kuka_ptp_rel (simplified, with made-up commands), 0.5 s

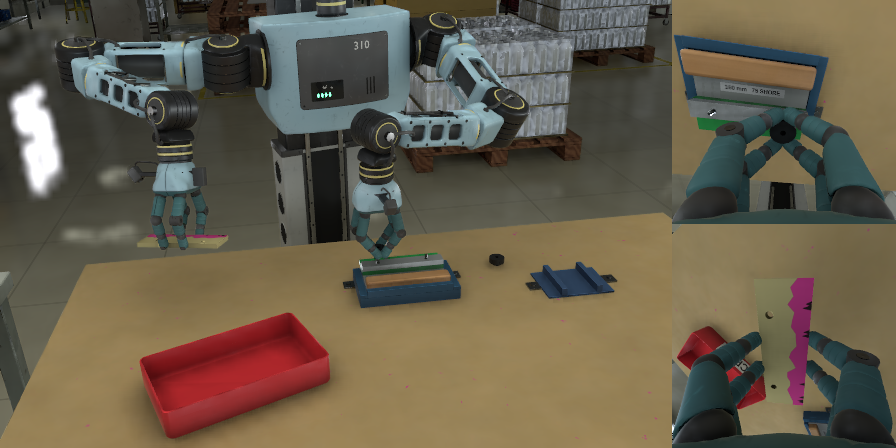R joints 76 109 -83 141 75 -74 -113, 333 -390 910, 23 -9 -97, -81 53 -24, 44, tips 18 -30 131, 19 30 131, -19 30 131, -19 -30 131. L joints 65 7 -77 91 65 -99 163, 408 -52 856, 0 -1 -100, -10 -99 1, 0, tips 19 6 130, 19 -7 130, -19 -9 130, -19 6 130. Torso joints 662. Base. Camera 1438 -458 1412, -87 28 -42, 32 94 -5

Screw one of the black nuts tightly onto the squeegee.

R: PTP_REL {A1 -0.01, A2 -0.05, A3 0.00, A4 -0.04, A5 0.00, A6 -0.01, A7 0.01}
R: GRIP(28.9)
L: PTP_REL {A1 -0.54, A2 -0.40, A3 -0.20, A4 -0.72, A5 -0.71, A6 0.28, A7 1.89}
